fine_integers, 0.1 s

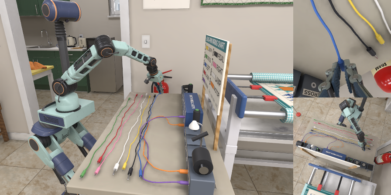R 468 486 81, 12 49 -86, -97 23 0, 11. Base. Camera 918 -838 548, -37 86 -35, 92 39 0
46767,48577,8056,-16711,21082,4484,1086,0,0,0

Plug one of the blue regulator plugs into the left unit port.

48684,46381,8356,-14133,22702,3715,0,10,2,1
